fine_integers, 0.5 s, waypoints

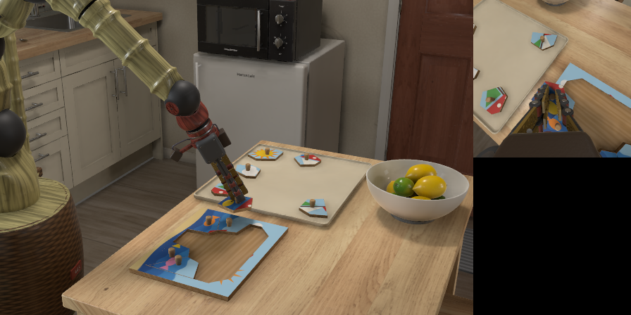R 631 40 86, 43 18 -89, 38 -92 0, 13. Base. Camera 903 -1303 743, -19 91 -38, 98 20 0
63103,4013,8639,-29084,-5739,-7091,1323,0,0,0

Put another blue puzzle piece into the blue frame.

56734,-5719,7885,-28691,-6958,-6835,28,-9,27,3
